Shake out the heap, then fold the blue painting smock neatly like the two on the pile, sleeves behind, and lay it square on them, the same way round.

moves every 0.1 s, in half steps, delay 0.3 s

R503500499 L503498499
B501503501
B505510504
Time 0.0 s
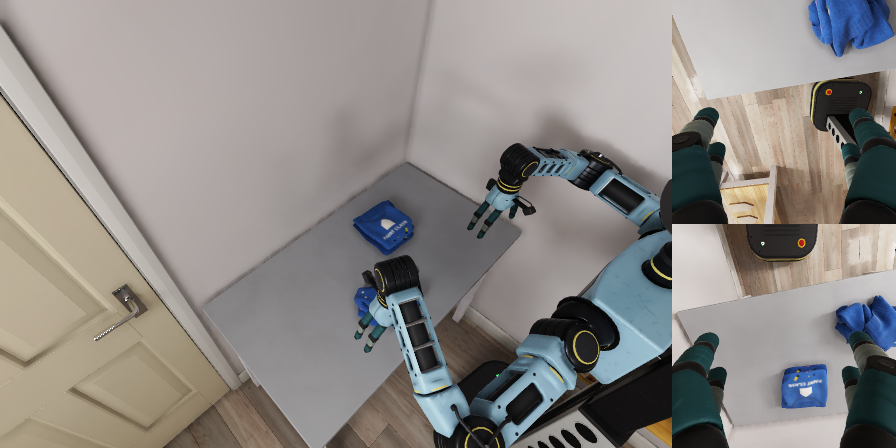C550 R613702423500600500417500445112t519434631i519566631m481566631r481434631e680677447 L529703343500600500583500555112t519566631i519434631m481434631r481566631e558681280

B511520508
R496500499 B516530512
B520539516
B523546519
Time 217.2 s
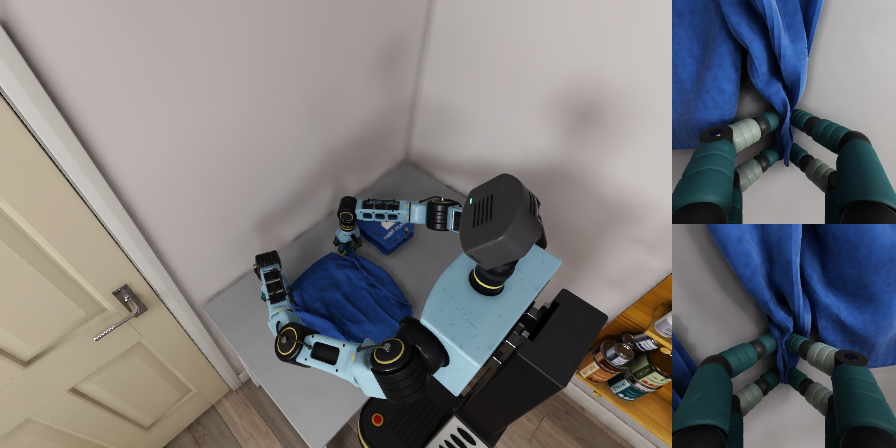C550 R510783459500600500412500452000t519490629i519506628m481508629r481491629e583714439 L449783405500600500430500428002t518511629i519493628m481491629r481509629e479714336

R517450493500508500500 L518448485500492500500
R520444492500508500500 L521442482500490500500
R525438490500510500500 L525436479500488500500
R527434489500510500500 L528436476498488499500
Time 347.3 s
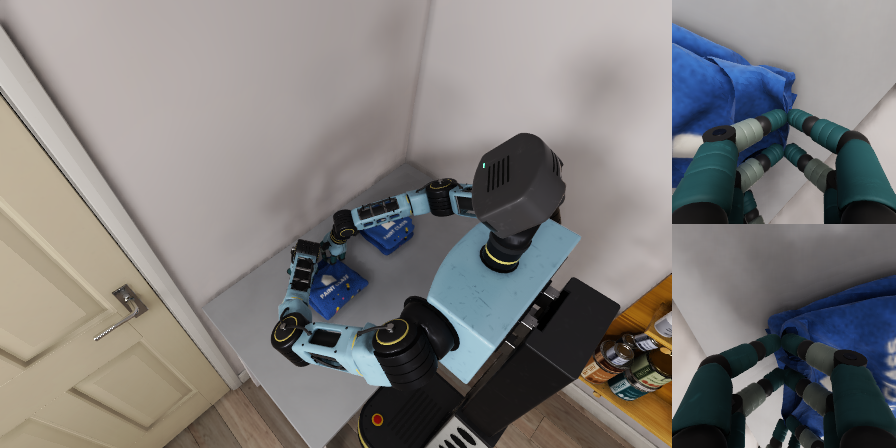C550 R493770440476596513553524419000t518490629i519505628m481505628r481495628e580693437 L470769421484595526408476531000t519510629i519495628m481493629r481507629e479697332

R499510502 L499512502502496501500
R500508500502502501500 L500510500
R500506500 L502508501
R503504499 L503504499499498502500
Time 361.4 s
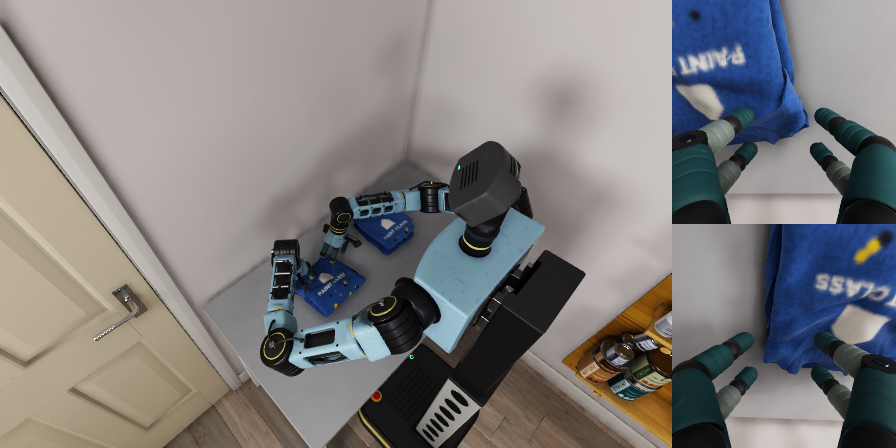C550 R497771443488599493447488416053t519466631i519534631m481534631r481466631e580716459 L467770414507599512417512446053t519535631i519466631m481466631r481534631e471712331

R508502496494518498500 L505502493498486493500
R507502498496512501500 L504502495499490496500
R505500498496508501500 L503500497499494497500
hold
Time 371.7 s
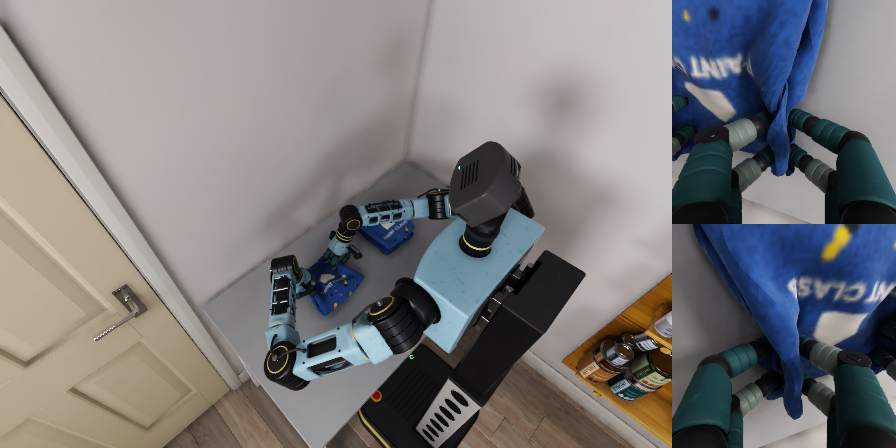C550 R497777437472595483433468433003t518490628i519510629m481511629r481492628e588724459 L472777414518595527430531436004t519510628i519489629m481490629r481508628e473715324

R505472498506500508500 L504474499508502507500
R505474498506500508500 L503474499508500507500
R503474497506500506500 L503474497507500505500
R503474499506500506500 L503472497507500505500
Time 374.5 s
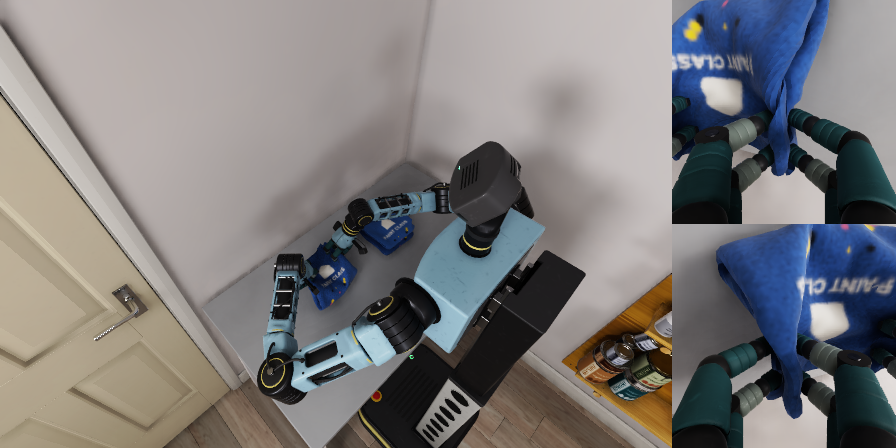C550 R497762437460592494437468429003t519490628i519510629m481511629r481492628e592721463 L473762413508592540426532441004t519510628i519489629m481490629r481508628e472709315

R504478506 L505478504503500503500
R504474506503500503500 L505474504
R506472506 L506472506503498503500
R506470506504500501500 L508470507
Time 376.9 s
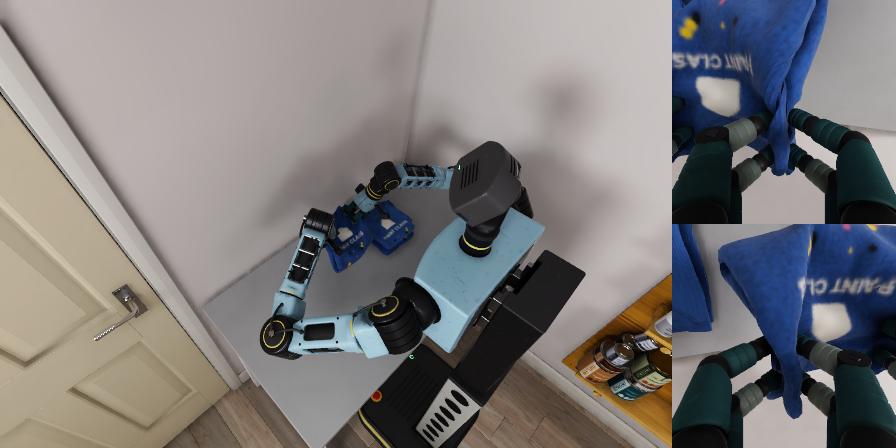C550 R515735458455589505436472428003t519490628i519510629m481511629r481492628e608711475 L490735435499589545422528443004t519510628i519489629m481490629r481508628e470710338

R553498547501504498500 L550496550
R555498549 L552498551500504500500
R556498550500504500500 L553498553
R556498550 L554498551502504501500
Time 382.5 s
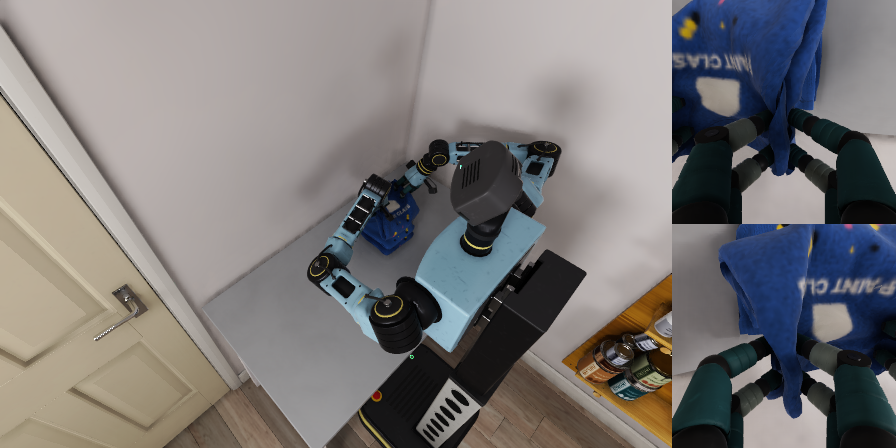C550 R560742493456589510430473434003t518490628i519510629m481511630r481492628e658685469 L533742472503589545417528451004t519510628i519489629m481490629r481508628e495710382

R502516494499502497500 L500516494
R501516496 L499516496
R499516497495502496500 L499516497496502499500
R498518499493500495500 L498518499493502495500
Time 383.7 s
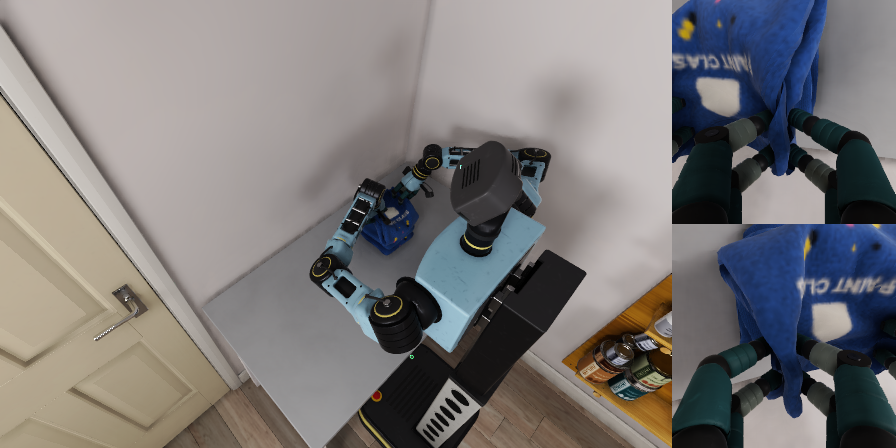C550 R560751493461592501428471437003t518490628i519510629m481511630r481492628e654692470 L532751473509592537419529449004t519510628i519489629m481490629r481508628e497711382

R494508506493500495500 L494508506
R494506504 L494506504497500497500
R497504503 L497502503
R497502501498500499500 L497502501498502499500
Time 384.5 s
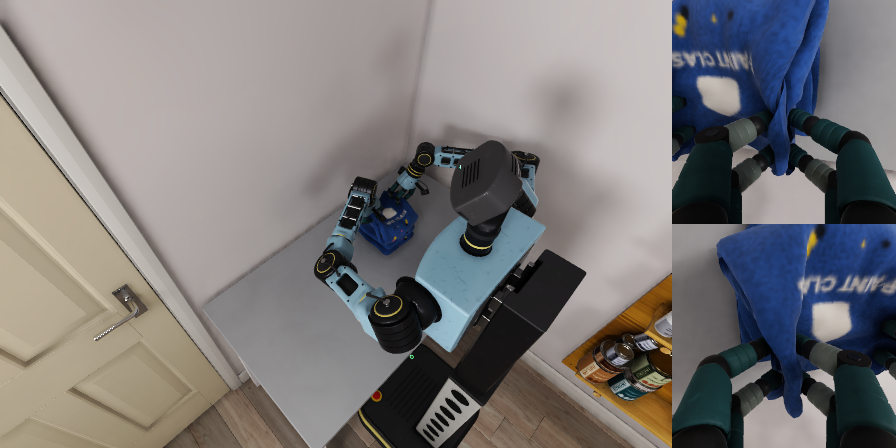C550 R558755496465594495427470439003t518490628i519510629m481511630r481492628e648698472 L530755476514594532420530447004t519510628i519489629m481490629r481508628e500710385

L499498497501500498500
R501500498 L499500497
R498502499498500499500 L498502499499498497500
R497504501 L498504499
R497506503497500497500 L497506501497500497500
R497508503495500496500 L497506501495500496500
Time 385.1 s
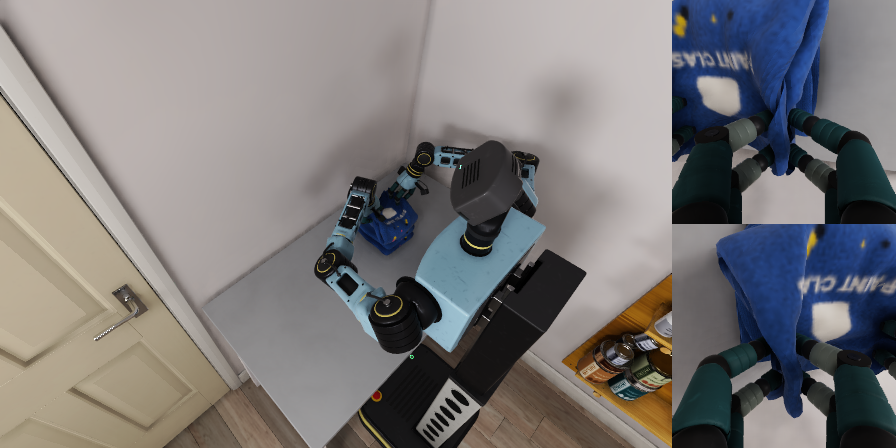C550 R558755496465594495427470439003t518490628i519510629m481511630r481492628e648698472 L530755476515594532420530447004t519510628i519489629m481490629r481508628e500710385

R495510502493500495500 L497510503496500494500
R494512504493500495500 L497512503496498494500
R494512504493498495500 L495512502494498492500
R494512504493498495500 L495512502494498492500
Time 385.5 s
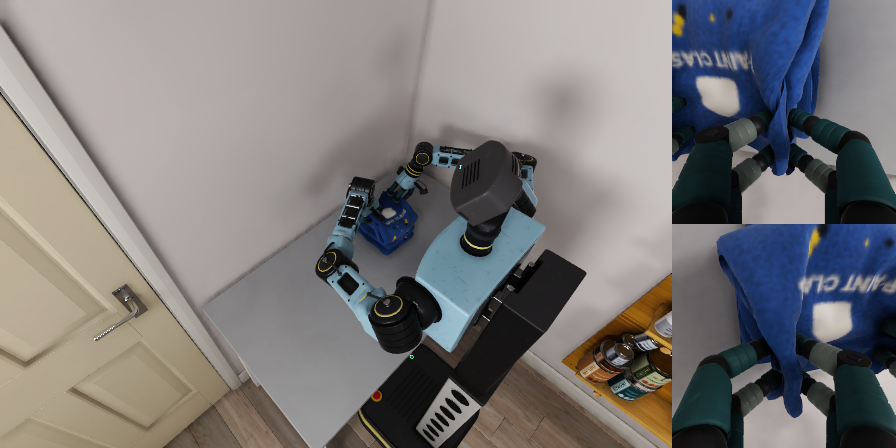C550 R557756497467594493427469439003t518490628i519510629m481511630r481492628e646699473 L530756477516594530421531446004t519510628i519489629m481490629r481508628e501710386

R495514502493498495500 L497514503494498494500
R497514503492500497500 L497514501494500494500
R499514502494500498500 L498514499496500494500
R499514502494500498500 L498514499498500495500
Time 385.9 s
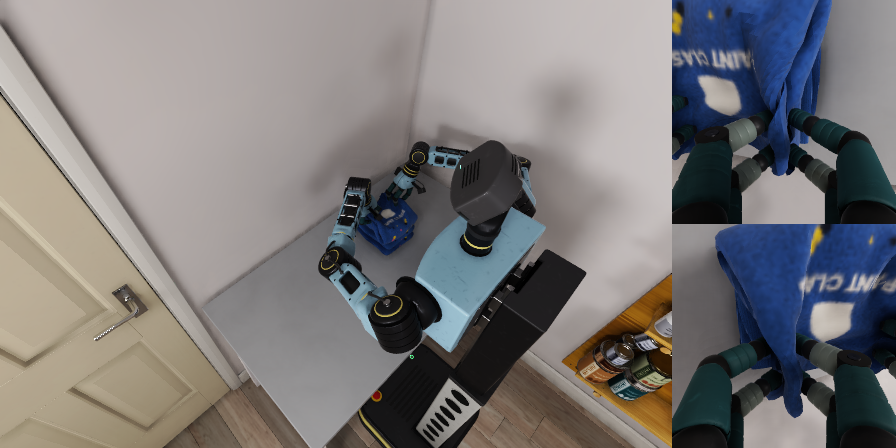C550 R556759498469594488427469440003t518490628i519510629m481511630r481492628e643702474 L529759478520594527423532445004t519510628i519489629m481490629r481508628e503709387

R498514499 L498516499
R497514501496500499500 L501514498499498497500
R498516499 L501514498499498497500
R500516500498500499500 L501514498
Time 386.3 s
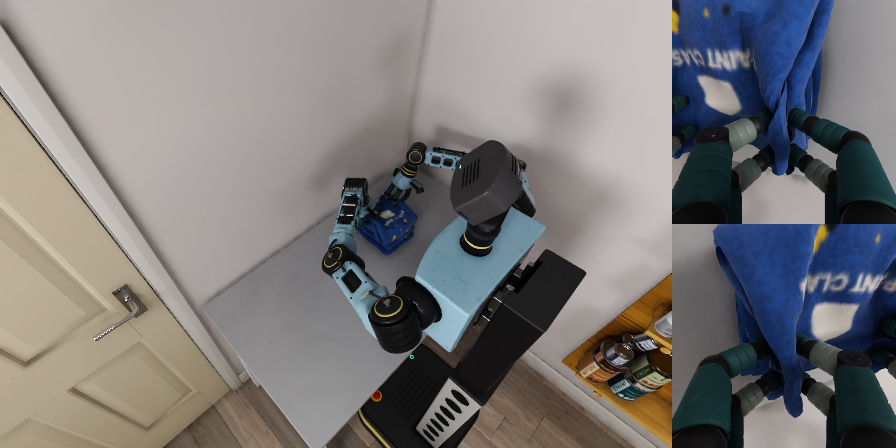C550 R556761499471594484426467441003t518490628i519510629m481511630r481493628e640704474 L529761478523594524425533443004t519510628i519489629m481490629r481508628e505709389

R500516500499500497500 L501516498499500497500
R500516500 L501516498499500497500
R500516500498500499500 L499516497497500497500
R500516500496500499500 L499516497
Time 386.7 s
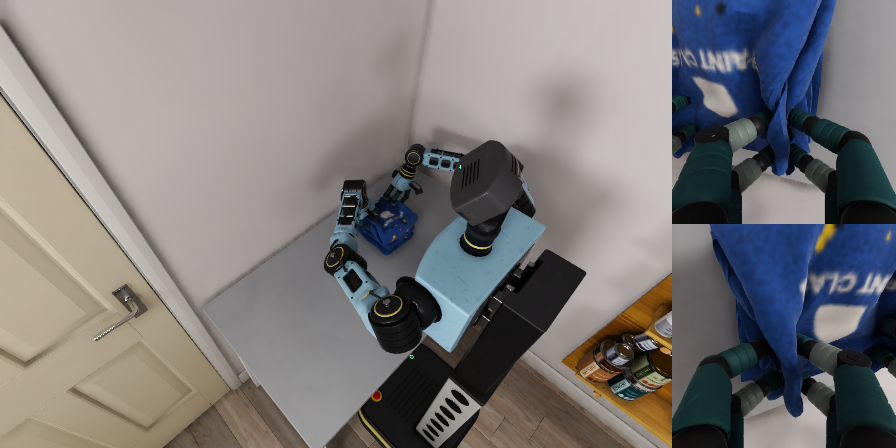C550 R556764500472594482426467441003t518490628i519510629m481511630r481493628e639705474 L529764479524594523426534442004t519510628i519489629m481490629r481508628e507709389

R500514500 L501514498499500497500
R501512498 L501514498
R499510497 L499512497
R499508497498500499500 L499510496
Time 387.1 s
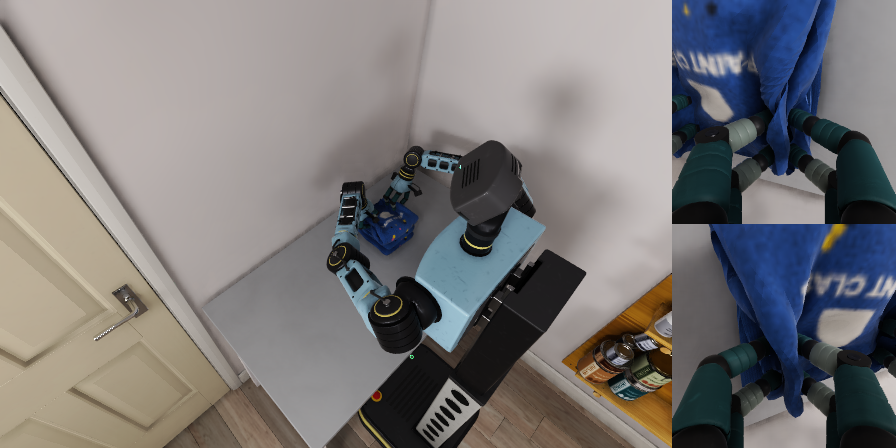C550 R556767500473594481426466442003t518490628i519510629m481511630r481493628e638707474 L529767479526594522426534442004t519510628i519489629m481490629r481508628e509709390

R501506498
R501504498 L501506498
L501506498498500499500
hold
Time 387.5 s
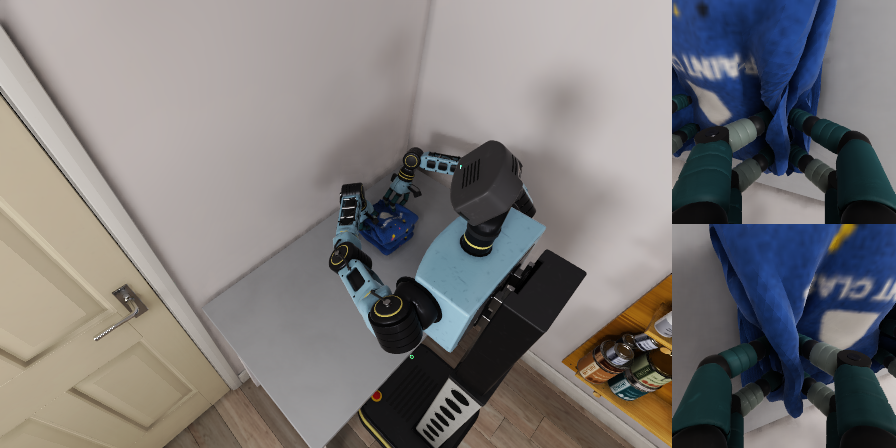C550 R556769500473594479426466442003t518490628i519510629m481511630r481493628e636707474 L529769479527594522426535442004t519510628i519489629m481490629r481508628e510709391

hold
hold
hold
R501500498501500498500t500515493i500475485m500474485r500524486 L499502496499500502500i500526485
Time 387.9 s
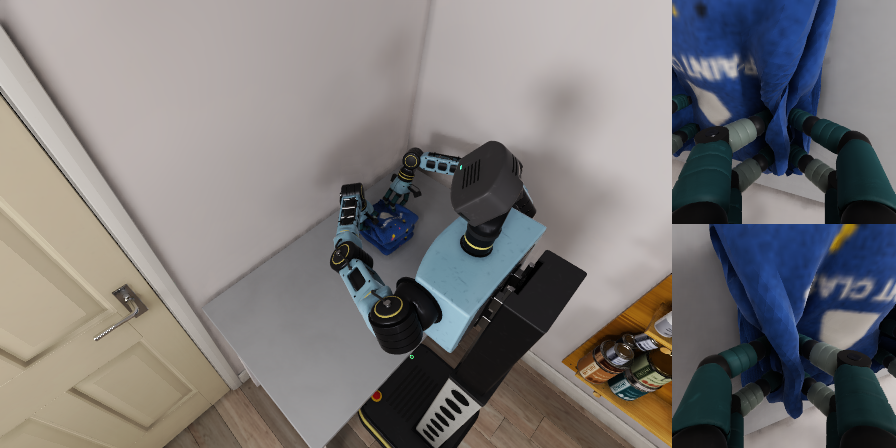C550 R556770500473594479426466442003t518490628i519510629m481511630r481493628e636708474 L529769479527594521427535442004t519509628i519489629m481490629r481508628e511708391

R501498498503498497500t500512495i500479489m500478488r500520490 L499500496498500506500t499488494i500523487m500523487r500479488
R503498499507498492500t500508497i500484492m500483492r500514493 L498500495497500509500t499491497i500518492m500518491r500483492
R503496499510500489500t500507498i500487494m500486494r500512495 L498498495493500514500t499492497i500516492m500516492r500485493
R504496499513500488500t500504499i500491496m500490496r500508497 L496498494491500514500t500495499i500511495m500511495r500490496
R506496502512500490500t500497501i500501500m500500499r500497500 L496498492491500514500t500503501i500501499m500500499r500502500
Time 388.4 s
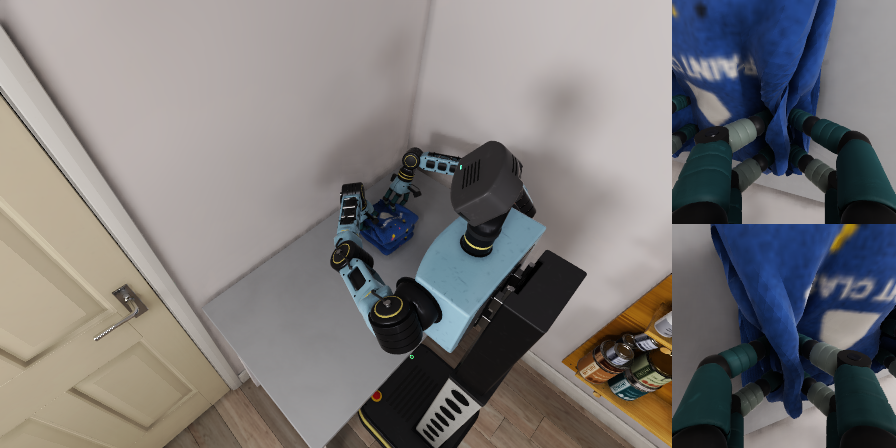C550 R556769500474594480426467441004t518490629i519510629m481511630r481492629e636708474 L529769479526594520426533441004t519510628i519489629m481490629r481508628e511708391

R506496502510500491500t500492502i500508502m500507501r500490502 L494498492493500513500t500508502i500493501m500492501r500510502
R506498502507500492500t500491502i500510502m500509501r500488502 L493498491496500511500t500511502i500491502m500490502r500513502
R504498501506500494500t501490501i500511501m500511501r500488502 L493498491497500509500t500511502i500490502m500488502r500514502
R504498501506500496500t500494500i500510500 L494498492497500508500t500507501i500490501m500491501r500509501
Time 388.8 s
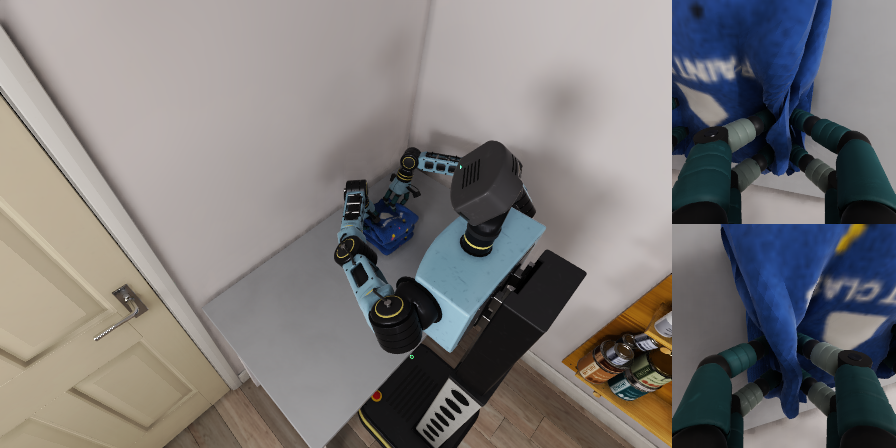C550 R556769501480597486424476439008t518488630i519512630m481512630r481490629e635707474 L528769479519597516424525440008t519512629i519487630m481489629r481510629e513706393

R506498500507500498500t500495500i500508500r500494500 L497498490497500508500i500490501
R506498500505500498500t500494500m500505500r500495500 L497498490t500504500i500489500m500495500r500504500
R506498500505500498500t500496500r500496500 L494498492498500506500i500491500
R506498502505500498500t500495500i500503500m500505500r500495500 L494498492t500505500i500491500m500495500r500505500
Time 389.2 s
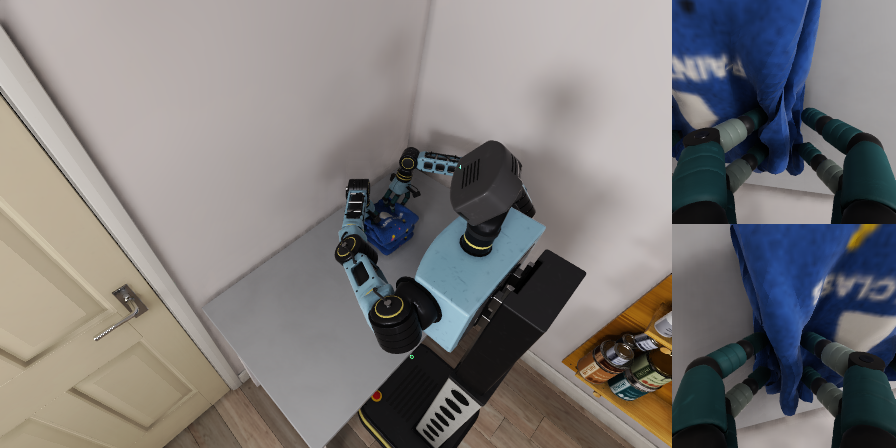C550 R557769502484598490423481439029t519478631i519523631m481523631r481478631e635707474 L527769478514598514423519440030t519523632i519477631m481477631r481523631e514705394

R506498502505500498500i500503500 L494498492501500504500
R506498502t500496500i500505500m500505500r500495500 L494498492501500504500t500505500i500493500m500495500r500505500
R506496502503500499500t500497500r500496500 L495498490501500504500r500504500
R506496502504500499500t500495500i500505500m500505500r500495500 L494498492t500505500i500493500m500495500r500505500
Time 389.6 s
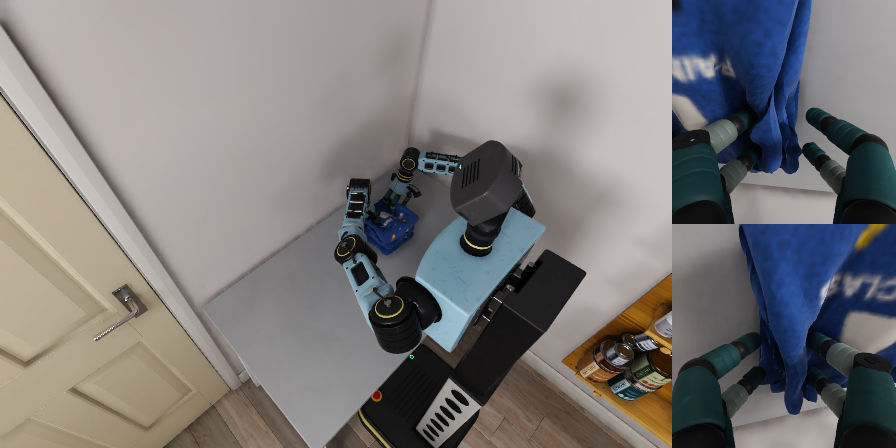C550 R558769502485599493423484438039t518472631i519527631m481527631r481473631e636706474 L526769477511599513422517439043t519528632i519468631m481473631r481527631e514705394

Rr500496500 L494498492501498503500i500495500r500504500
R506498500t500495500i500505500m500505500r500494500 L494498492501498503500t500505500i500494500m500495500r500505500
R506498502502500501500r500496500 L494498492501500503500r500504500
R506498502504500501500t500495500i500505500m500505500r500494500 L494498492501500503500t500505500i500495500m500495500r500506500
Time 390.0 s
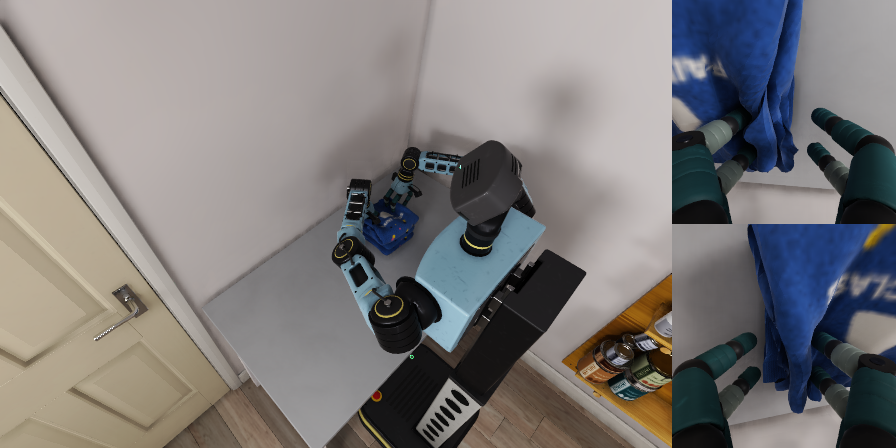C550 R559769503486599494423485438049t518467631i519532631m481532631r481468631e637706474 L525769476509599513422515439054t519533632i519463631m481468631r481532631e512706393

R506498502i500504500m500504500r500496500 L494498492501500503500m500496500
R506498502 L496498492r500503500
L498498493
R503498499 Li500500499
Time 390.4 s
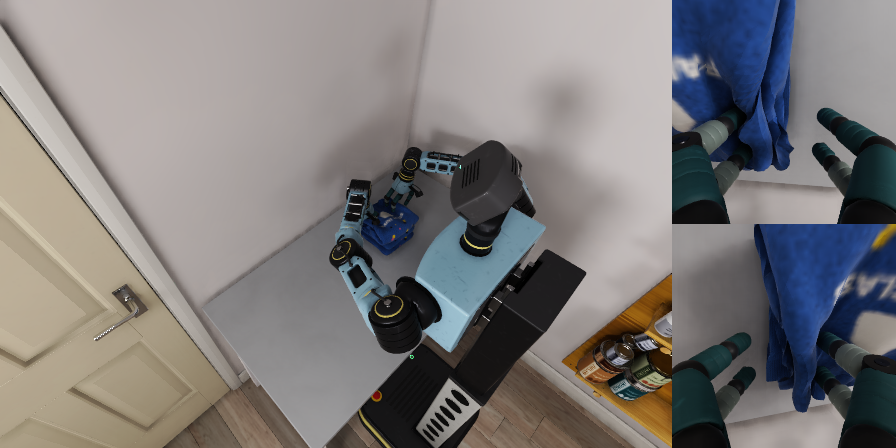C550 R560769504485599496423486437058t518462631i519537631m481537631r481463631e638705474 L524768475507599514422514439063t519538632i519458631m481463631r481537631e510707392

Li500501500
Li500502500
Li500503501
hold
L499498496499500502500i500503500
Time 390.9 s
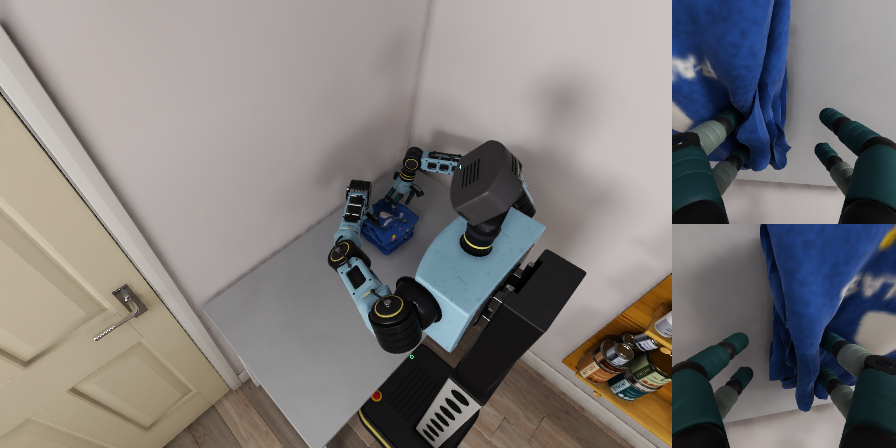C550 R561768504485599496423486437062t518461631i519539631m481539631r481461631e638705474 L524768475507599514422514439065t519539632i519458631m481461631r481539631e509707391

R501498498503500499500
R501496498 L498496495i500503500
R503494499 L498494495499500502500
R504492499503502497500 L496494492499500504500
R506492500 L494492492
R508492503504502495500 L493492491496500505500
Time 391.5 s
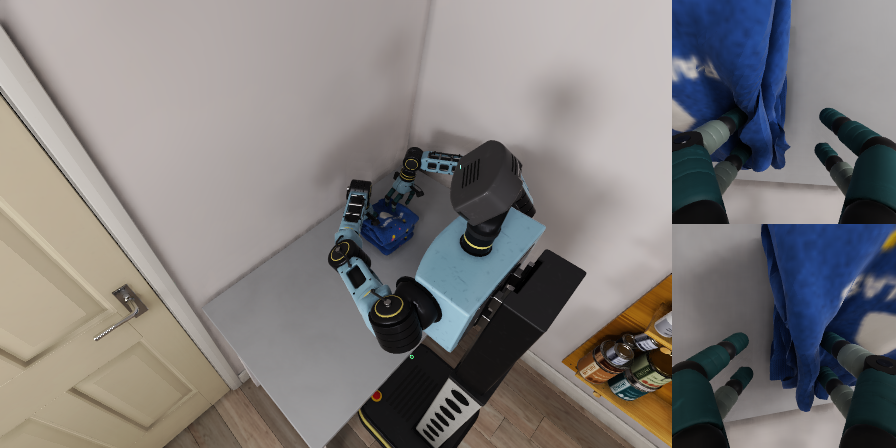C550 R561768504485599497423487437062t518461631i519539631m481539631r481461631e638705474 L524768475506599514422513439062t519539632i519461631m481461631r481539631e509707391

R508490503504500495500 L491490490496500505500
R509490503505500493500 L493492491495500507500
R509492503506500494500 L493492489495500507500i500500499
R509494503506502494500 L491494488496498505500i500499500
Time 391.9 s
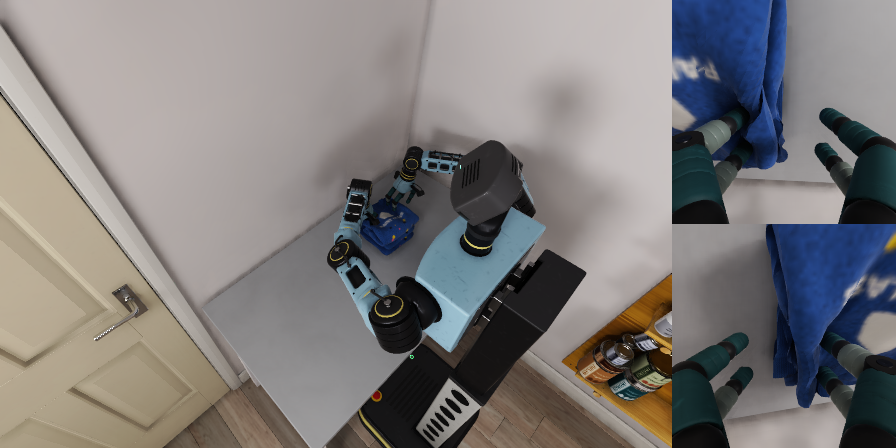C550 R562767505487599499422489438062t518461631i519539631m481539631r481461631e639704474 L523767474504599513422511439061t519539632i519462631m481461631r481539631e509707391

R509496505 L491496488497498503500
R509498505 L490498488497500503500
R511500506501500498500 L490500488
R511500506 L490500488
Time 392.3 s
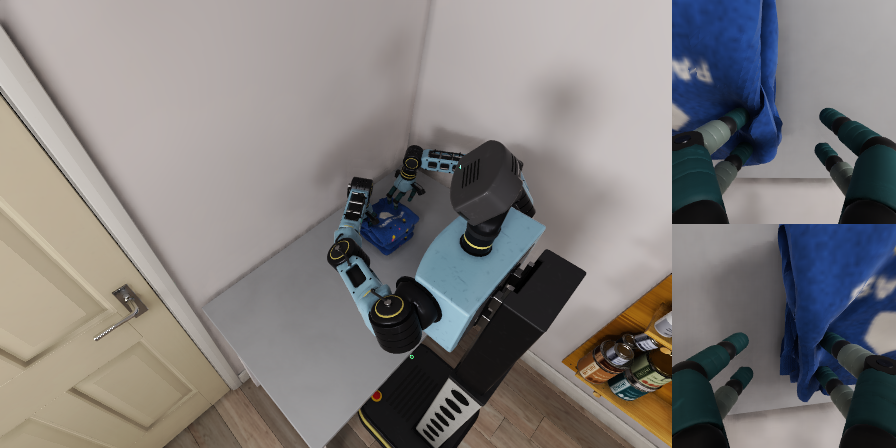C550 R563766506490600502422494438062t518461631i519539631m481539631r481461631e639704475 L521766473501600510421507439062t519539632i519461631m481461631r481539631e509706392

R511502506 L490502488i500501500
R509502505 L491502488
R509502503 L491502490
R508502503 L493502491i500502500
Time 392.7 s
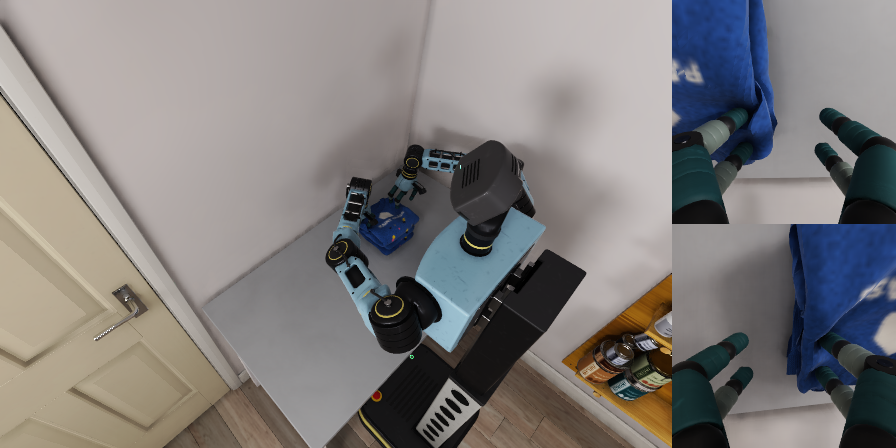C550 R565766507492600503422495438062t518461631i519539631m481539631r481461631e639703474 L520766471499600509421505438063t519539632i519460631m481461631r481539631e507706391

R508502503 L494502492
Ri500499500 L496502492
R504502499 L496502494
R503502499 L496502494
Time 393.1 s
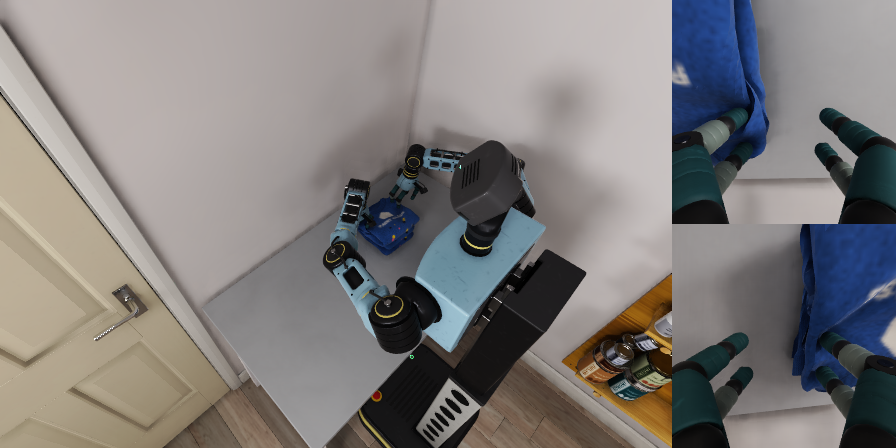C550 R567767509492600503422495438063t518461631i519540631m481539631r481461631e640703474 L518767470499600509421505438063t519539632i519460631m481461631r481539631e506707390

R503502499i500498500 L498502495
L499502496i500503500
hold
hold
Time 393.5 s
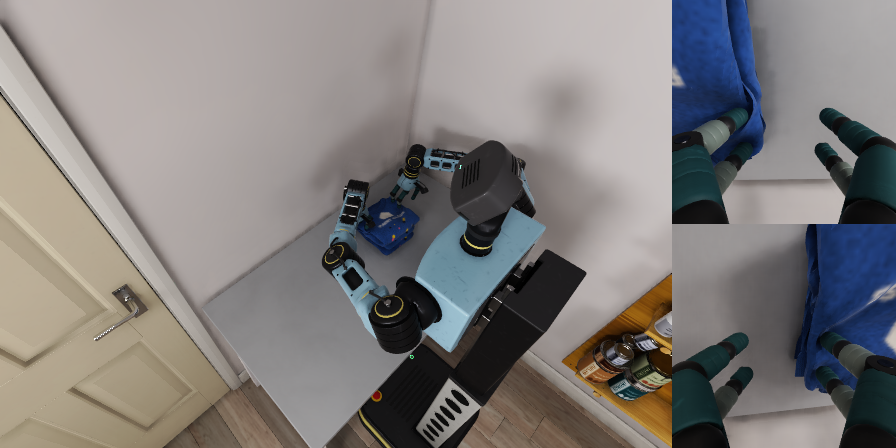C550 R567767509492600502422495438063t518461631i519540631m481539631r481461631e640703474 L517767470499600508421505438063t519539632i519460631m481461631r481539631e505708389

R501498498i500497500 L499498497
R501494498 L499494497
R501488498 L499488496
R501482498 L499482496
R499476497 L499476496
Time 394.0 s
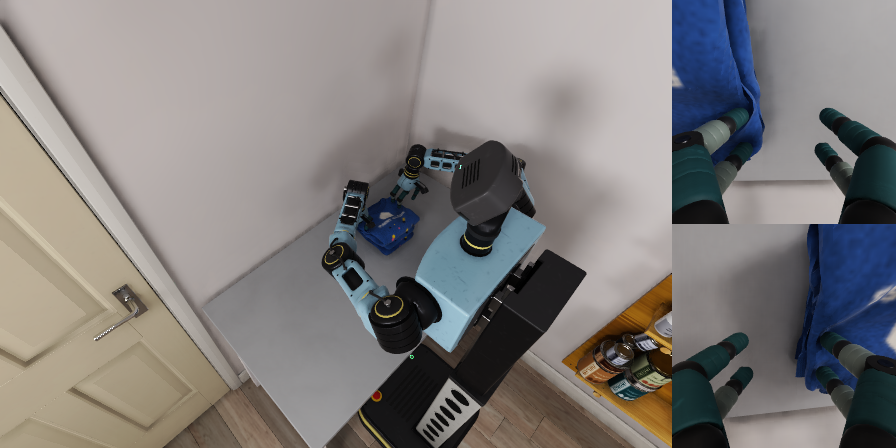C550 R567768509492600502422495438063t518461631i519540631m481539631r481461631e640703474 L517768470499600508421505438062t519539632i519461631m481461631r481539631e505708389

R499472496 L499472496
R499470496i500501500 L501470496i500499500
R501468496 L501468496503500499500
R501468496501500503500 L501468496
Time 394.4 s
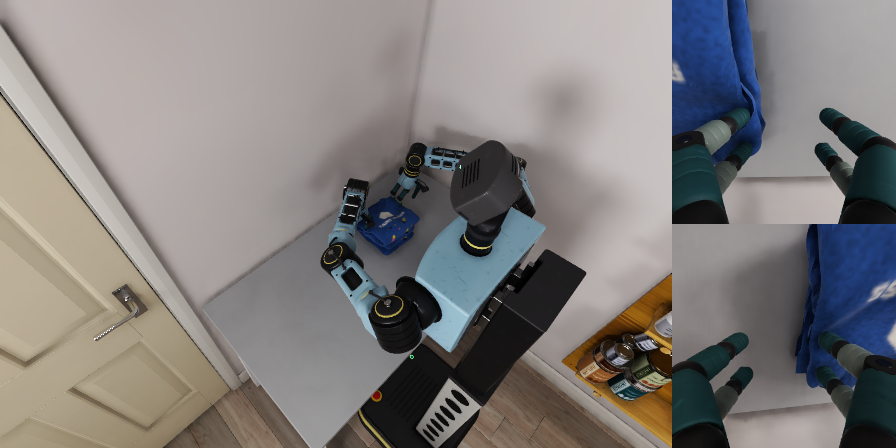C550 R568765509492600503422495438061t518461631i519538631m481539631r481461631e641702474 L517765469499600508421505438061t519539632i519462631m481461631r481539631e504707389

R502466494500500506500 L504466495504500499500e483488494
R505466491499500508500 L505466491507500498500
R508464488499498508500 L509466486509500499500
R514464486499498508500 L511464483510500497500
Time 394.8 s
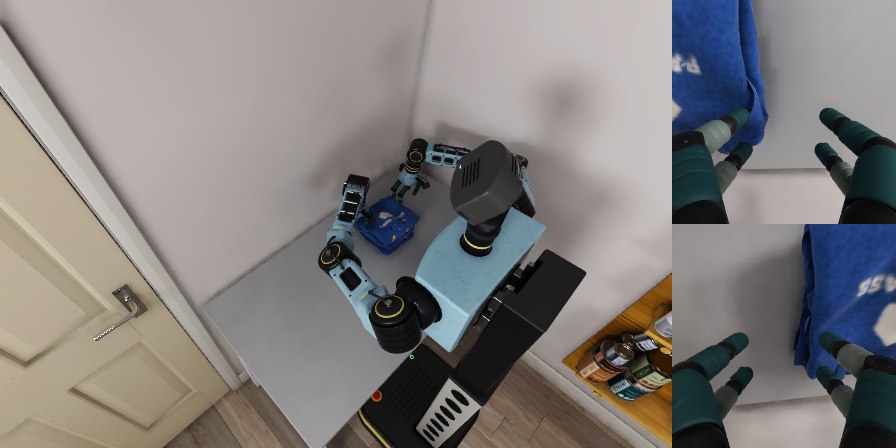C550 R568760509492600503422495438062t518461631i519538631m481539631r481461631e642701475 L517760469500600509421505439061t519539632i519462631m481461631r481539631e502706389

R515462482501498509500 L514464479
R518462479499500508500 L516464478507502498500
R518464479500500506500 L518466479507502498500
R517468483500500506500 L516470480507500498500
